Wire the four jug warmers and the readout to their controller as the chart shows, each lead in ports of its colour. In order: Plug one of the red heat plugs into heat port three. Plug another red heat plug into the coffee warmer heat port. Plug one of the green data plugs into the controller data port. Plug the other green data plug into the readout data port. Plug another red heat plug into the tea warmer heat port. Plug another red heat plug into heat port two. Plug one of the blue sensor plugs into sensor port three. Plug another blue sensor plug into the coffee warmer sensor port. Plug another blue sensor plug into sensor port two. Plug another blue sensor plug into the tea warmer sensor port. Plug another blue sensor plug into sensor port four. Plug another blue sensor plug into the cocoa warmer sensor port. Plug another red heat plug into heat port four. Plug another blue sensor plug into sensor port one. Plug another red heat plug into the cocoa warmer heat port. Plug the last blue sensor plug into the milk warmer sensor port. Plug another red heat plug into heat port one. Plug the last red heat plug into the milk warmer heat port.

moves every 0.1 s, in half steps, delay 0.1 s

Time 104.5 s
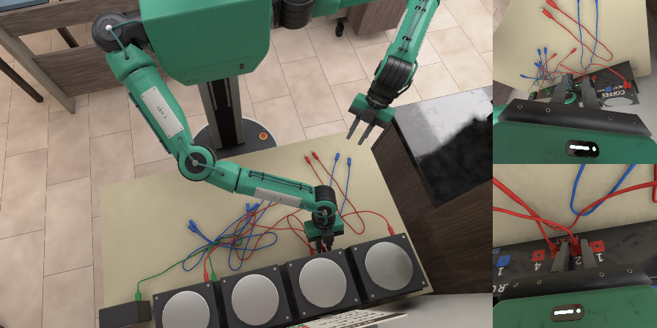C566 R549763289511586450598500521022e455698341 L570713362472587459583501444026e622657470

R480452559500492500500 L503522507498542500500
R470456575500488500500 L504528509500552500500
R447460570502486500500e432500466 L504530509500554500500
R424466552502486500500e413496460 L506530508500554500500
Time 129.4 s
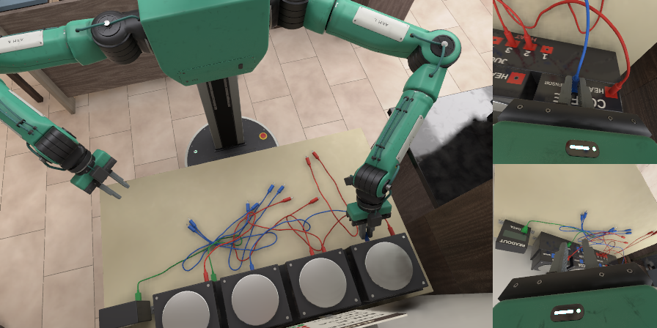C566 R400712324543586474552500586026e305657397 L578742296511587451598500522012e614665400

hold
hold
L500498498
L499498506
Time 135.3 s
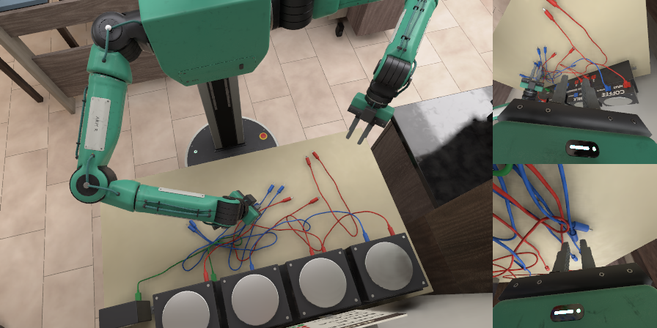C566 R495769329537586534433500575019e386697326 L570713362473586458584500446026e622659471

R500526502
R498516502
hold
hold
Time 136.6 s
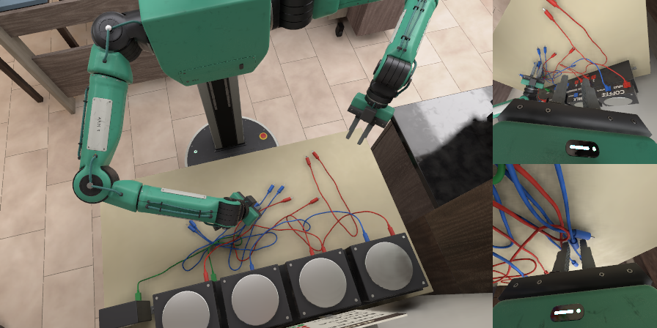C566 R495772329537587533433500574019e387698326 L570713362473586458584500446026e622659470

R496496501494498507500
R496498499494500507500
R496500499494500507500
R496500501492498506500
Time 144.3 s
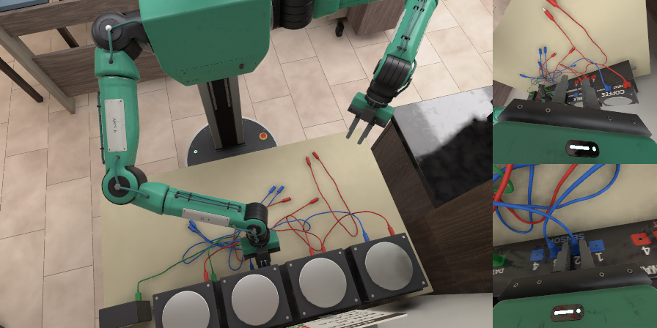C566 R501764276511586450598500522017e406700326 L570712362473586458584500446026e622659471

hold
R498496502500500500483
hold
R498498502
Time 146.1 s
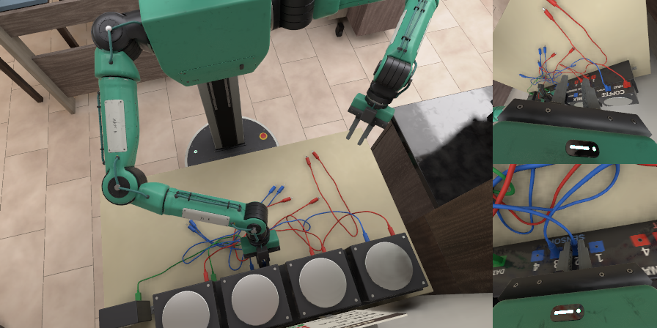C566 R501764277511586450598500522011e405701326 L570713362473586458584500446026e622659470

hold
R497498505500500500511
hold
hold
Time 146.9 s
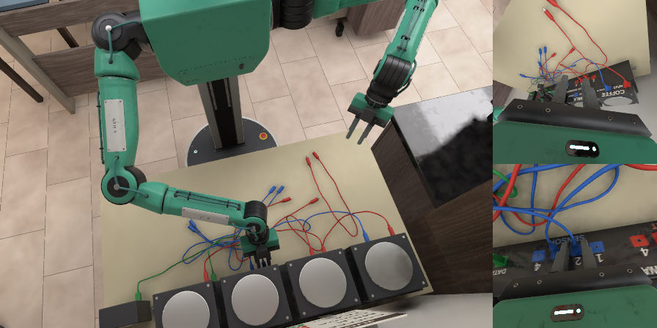C566 R500763278511586450597500522022e405701326 L570713362473586458584500446026e622659471

R489458540500474500500e461478491
R487470548500456500500e446480494
R489478549500446498500e439480496
R489478547502442498500e443476497
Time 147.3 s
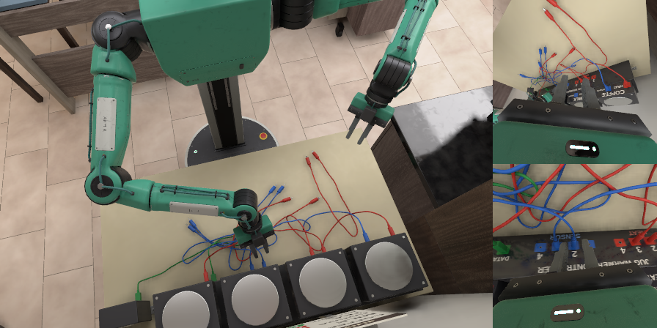C566 R499756287522586453590500544026e396696324 L570712362473586458584500446026e622659471

R490478545502442500500e451474497
R492474543500442500500e458470496
R493472541500442500500e460468497
R493468539500442500500e464462496
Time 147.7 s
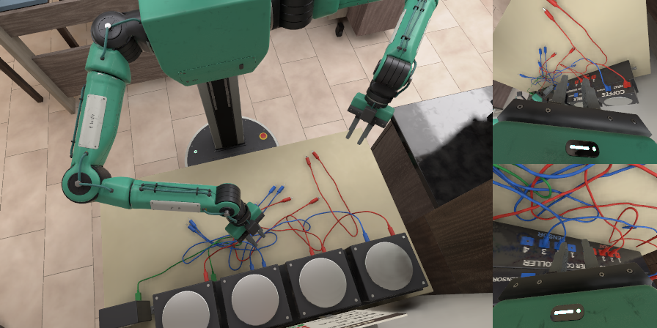C566 R497751296540586468563500577026e385690324 L570713362473586458584500446026e622659471

R493464537500442500500
R494462536500444500500
R494466536502444500500
R494474534502444500500
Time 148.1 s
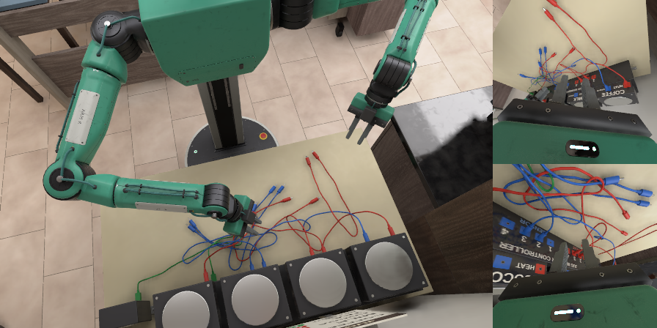C566 R496744304549586486525501597026e378682323 L570712362473586458584500446026e622659471

R494482534500444500500
R494490534500446500500
R493498531500446500500
R495506532500446500500
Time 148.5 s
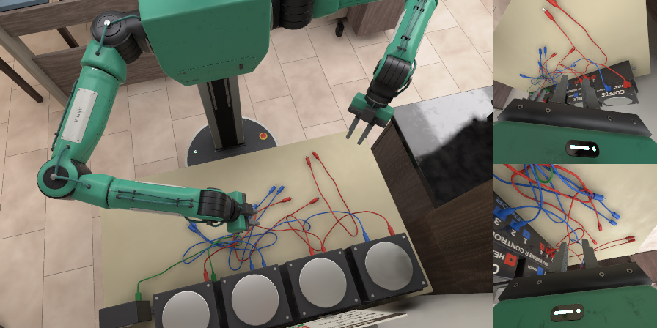C566 R495741311550586507485500599026e377679322 L570713362473586458584500446026e622659471

R495516530500448500500e519514498
R495522530500450500500e523514497
R493528529500450500500e525516498
R494530527500452500500
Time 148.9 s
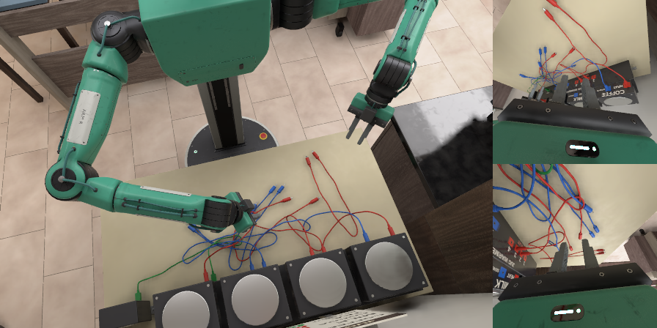C566 R494745317543586526449500586026e380682322 L570713362473586458584500446026e622659471

R494532527500452500500
R494532527500450500500
R494532527500450500500
R494532525498454500500
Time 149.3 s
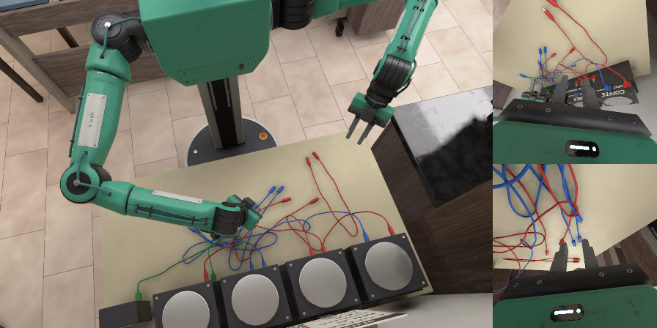C566 R494752322531586540421500561026e387686322 L570712362473586458584500446026e622659471

R495528523498462500500e535508498
R496520518500470500500
R496508509500482500500
hold
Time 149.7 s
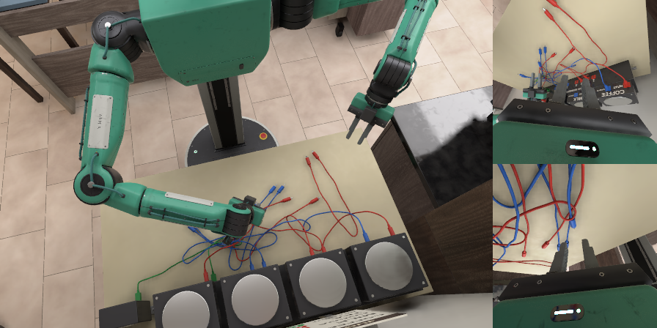C566 R493758327519586547408500538026e394689322 L570712362473586458584500446026e622659471

hold
R498514500498504500493
R498528500498506500500
R498532502500506500500
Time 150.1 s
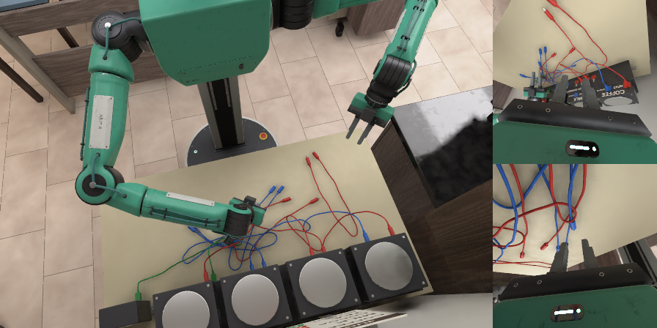C566 R493760326519587546408500539019e394690322 L570712362473586458584500446026e622659471

R498526500500504500500
R498514500
R498504502
hold
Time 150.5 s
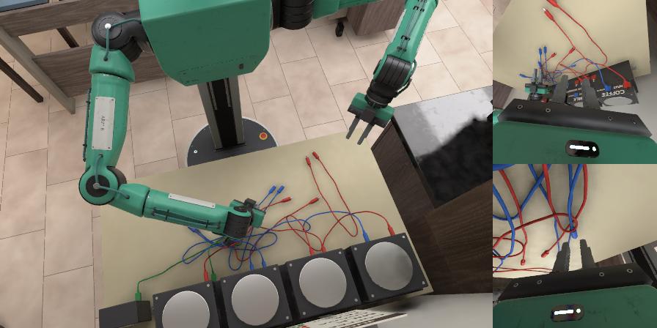C566 R493765326520587545409500541019e394693323 L570713362473586458584500446026e622659471

hold
R499514506
R502530509
R502536509
R499532504
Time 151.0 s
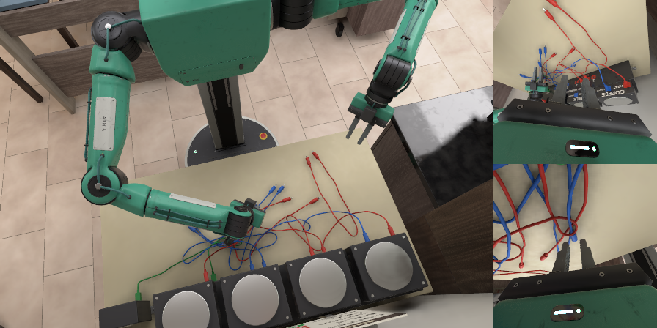C566 R493768327520587545409500541019e395695324 L570712362473586458584500446026e622659471

R498526502e507508504
R498516502
R498512502
hold
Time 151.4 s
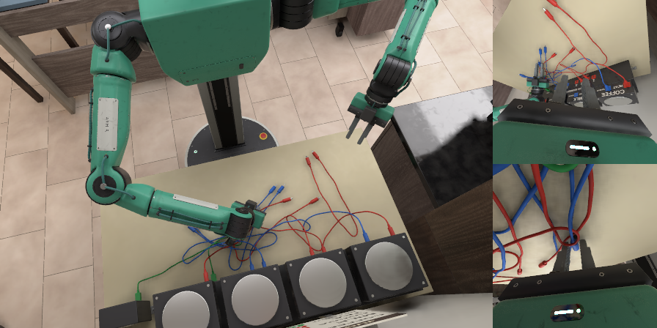C566 R494773327521587545409501540019e396697324 L570712362473586458584500446026e622659471

hold
hold
R498510502500502502500
hold
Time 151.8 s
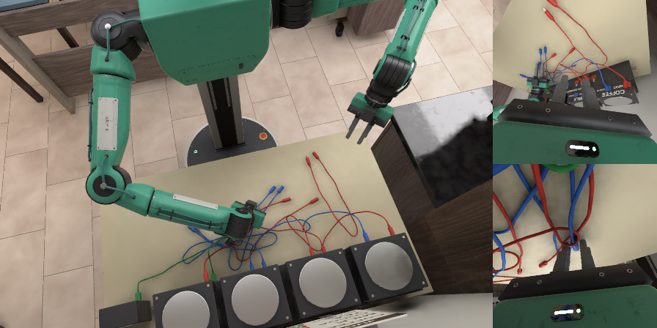C566 R494773327521587545409501540019e396697325 L570712362473586458584500446026e622659470

R496506501
R496502501500500502481
hold
hold
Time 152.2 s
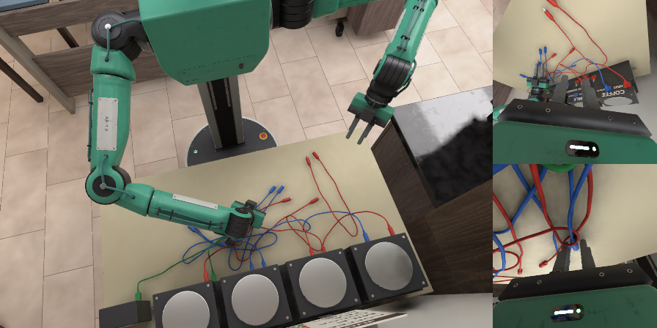C566 R494773327521587545409501541017e396697325 L570713362473586458584500446026e622659470

hold
hold
hold
R504490519500506500500
R510472537500510500500
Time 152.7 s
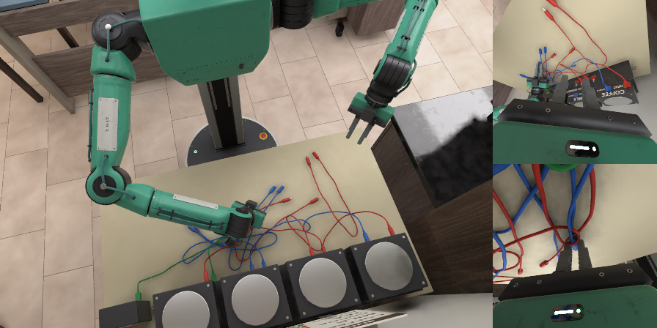C566 R494773327521587545409501541012e396697324 L570712362473586458584500446026e622659471

R512456546500516500500
R505446542500526500500
R482440525500538500500e443472497
R456436502502550500500e418462502
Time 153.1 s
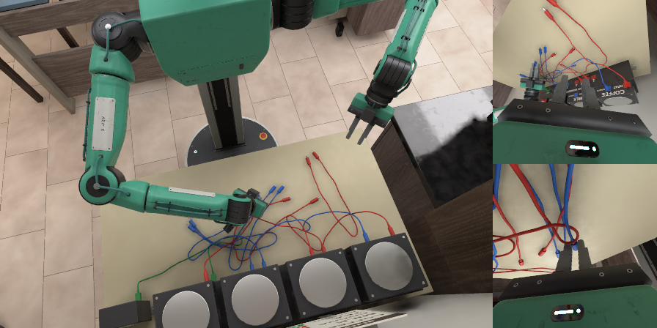C566 R496765335526587542415501553012e392694324 L570712362473586458584500446026e622659471

R443436489502556498500e404460509
R440440486500556498500
R439444482500556500500
R437446477502558500500
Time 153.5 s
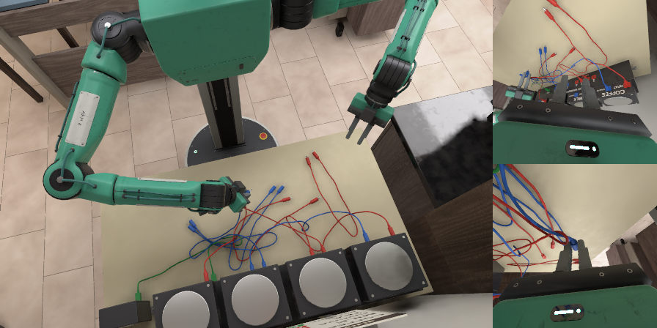C566 R486752334541587528442501581012e372686325 L570712362473586458584500446026e622659471

R439454472502558500500
R438460465500556500500
R438466457500556500500
R437470453500558500500
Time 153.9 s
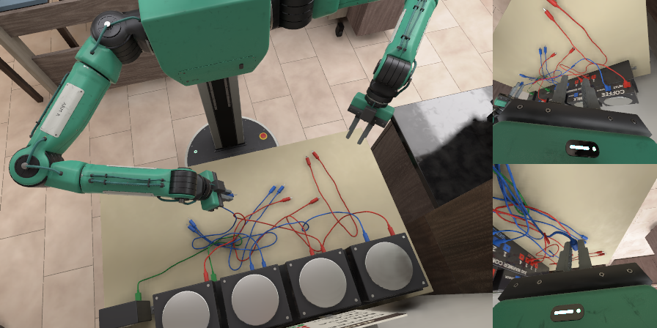C566 R473742328549587509481501598012e354680332 L570712362473586458584500446026e622659471

R437474451500556500500e448478531
R436478446500556500500
R435480444500558500500
R435482444500558500500
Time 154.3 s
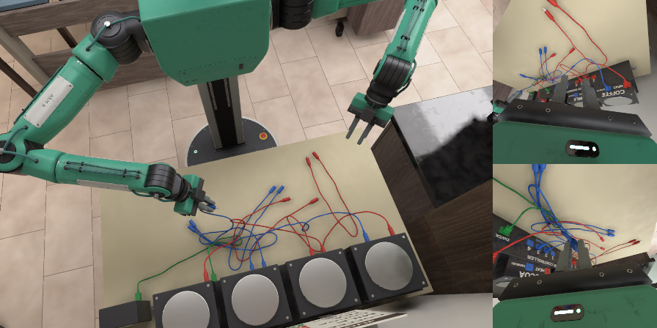C566 R459736316549586488523501597012e342675339 L570712362473586458584500446026e622659471

R437484444500556500500
R439486443500558500500
R442494441500558502500
R443504438500558502500
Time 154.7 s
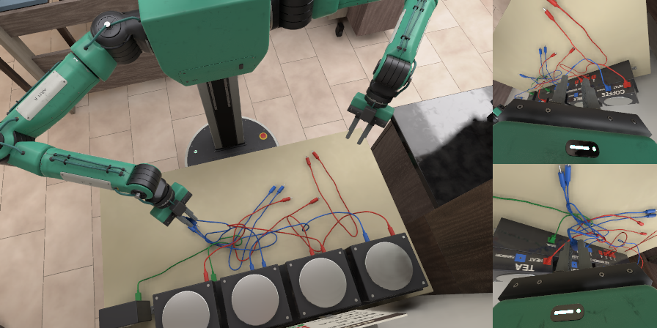C566 R446732304540586469562500578012e335674345 L570712362473586458584500446026e622659471

R450514433500556500500e505502495
R456522431500554500500
R474526426500548502500
R490528426500542502500
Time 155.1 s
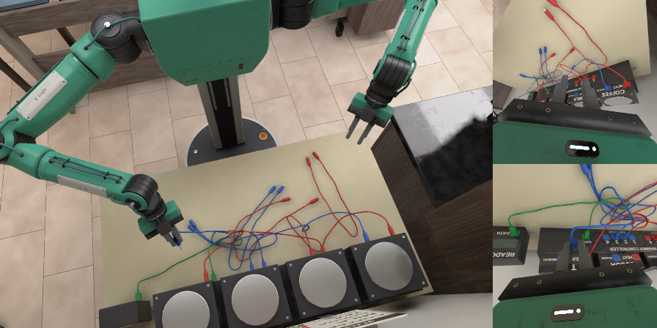C566 R436735289523586456589500546012e336675345 L570712362473586458584500446026e622659471

R501524434498530500500
R505520452498520500500
R503510476500510500500
hold
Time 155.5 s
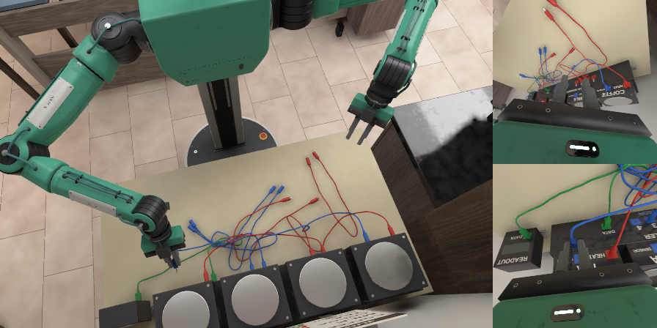C566 R435741275512586451597500523012e344680339 L570713362473586458584500446026e622659471

hold
hold
R502498492490500498500
R506498481482500496500
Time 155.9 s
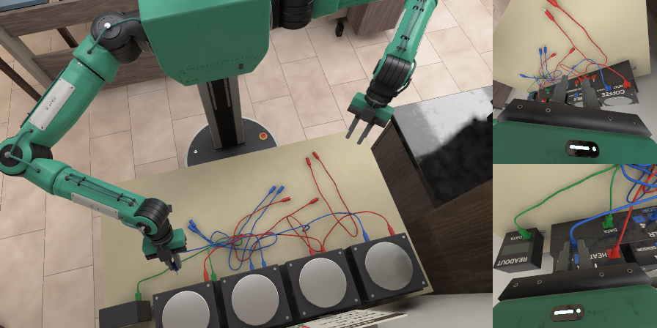C566 R435741274511587451598500522012e345681338 L570712362473586458584500446026e622659471

R508496475481500496500
R508496473482500496500
R508498475488500497500
R505498477e515498489
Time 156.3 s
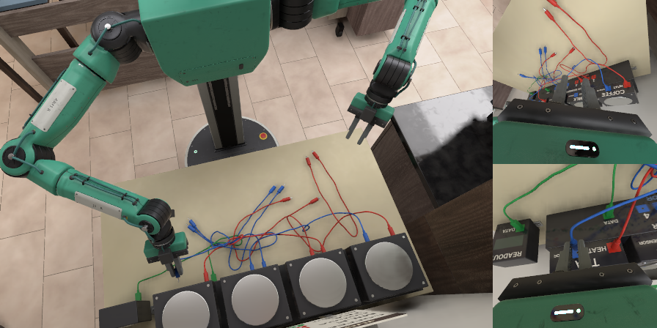C566 R437741269513579441598500522012e346683339 L570712362473586458584500446026e622659471

R503496480
R502496484
R500498492
hold
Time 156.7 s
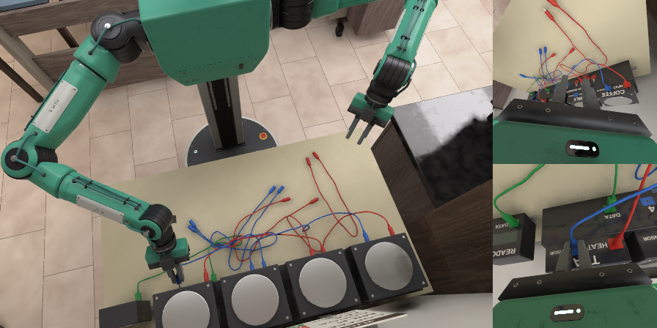C566 R438741265513579440598500522012e348682337 L570712362473586458584500446026e622659471

hold
hold
R502496492
R503496486
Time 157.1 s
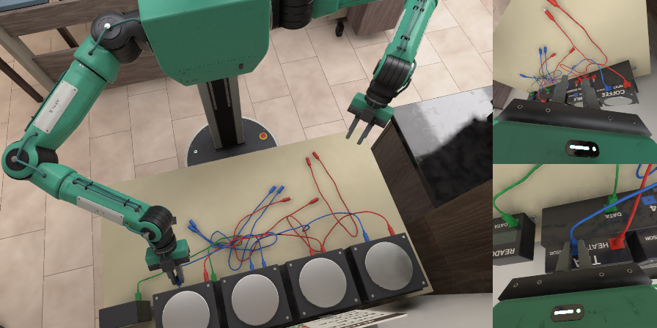C566 R438741264513579440598500522012e348683337 L570712362473586458584500446026e622659471

R504496482
R504496482
R504496482
hold
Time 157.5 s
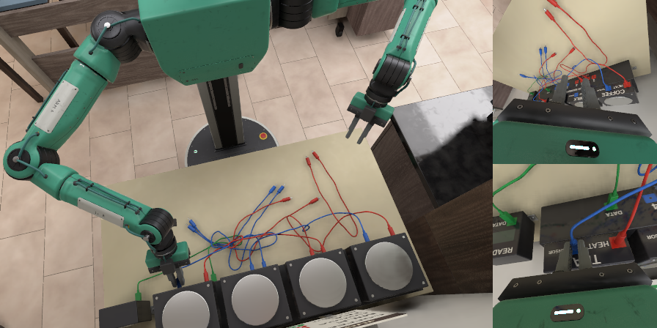C566 R439741262513579440598500522012e349683336 L569712363473586458584500446026e622659470

hold
hold
R501496488
R503496486
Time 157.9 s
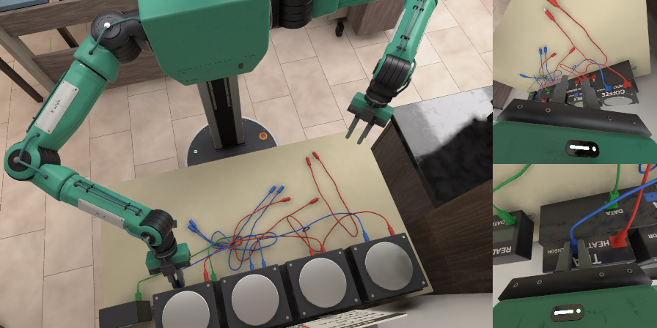C566 R439741262513579440598500522012e350683336 L569712362473586458584500446026e622659470

R504496484
hold
hold
R502496492
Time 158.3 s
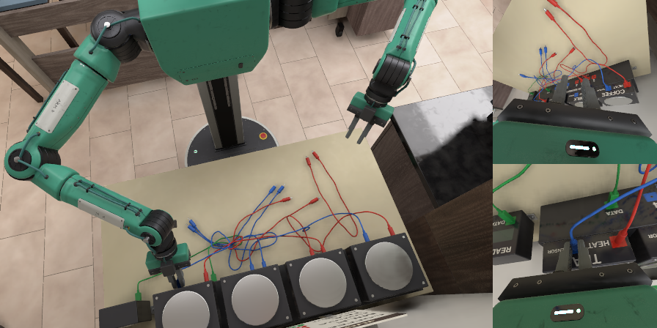C566 R439741262513579440598500522012e350683335 L569712363473586458584500446026e622659470

R500496500496500499510
R500496500496500499506
hold
R495498505
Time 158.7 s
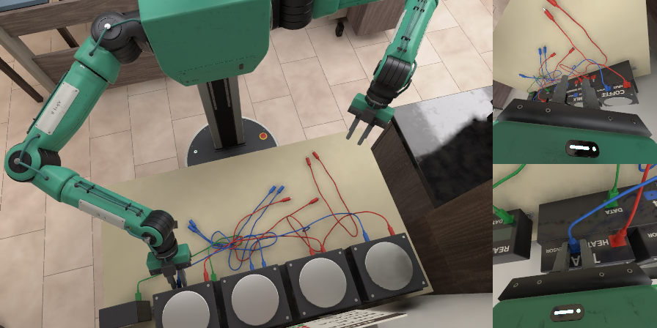C566 R439741261513578439598500522018e350683336 L570713362473586458584500446026e622659470

hold
R496498507
R498498510
hold
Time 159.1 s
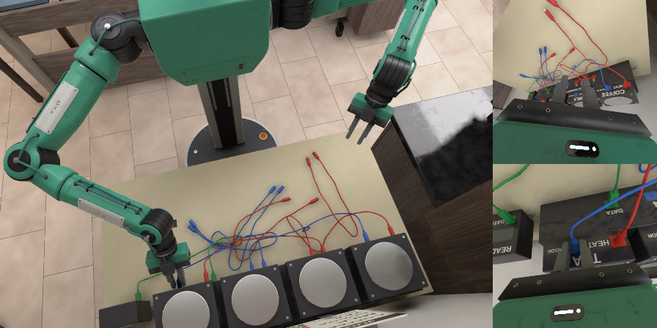C566 R439741262513578439598500522018e349683336 L570712362473586458584500446026e622659471

hold
R500500502500500500482
hold
hold
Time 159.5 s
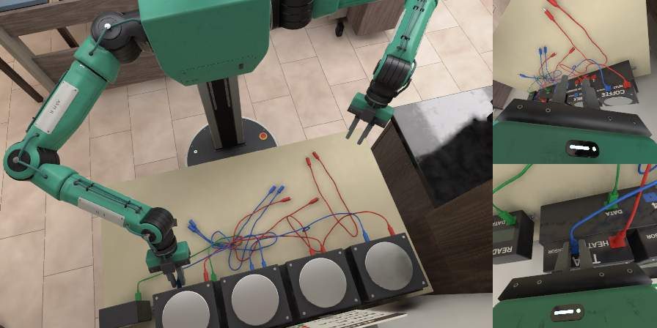C566 R439741262513578439598500522012e349683336 L570712362473586458584500446026e622659471

R498498502
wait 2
R498498498
R499498494
hold
R500498492
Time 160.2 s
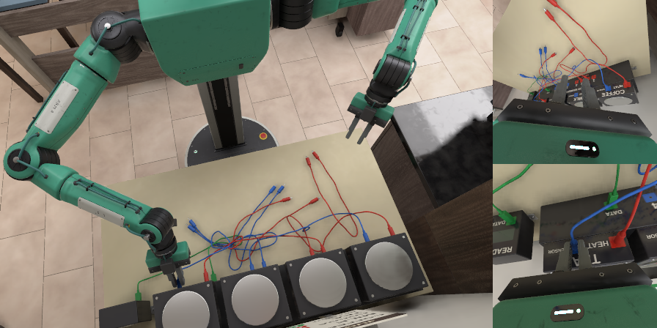C566 R439741262513578439598500522012e349683336 L570712363473586458584500446026e622659471

hold
hold
R500498490
R501498486
hold
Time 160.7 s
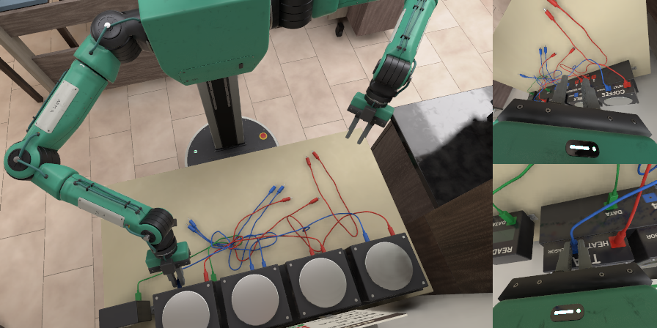C566 R439741262513579440598500522012e349683336 L570712363473586458584500446026e622659470

hold
hold
R499498496
R497498503
R497498505
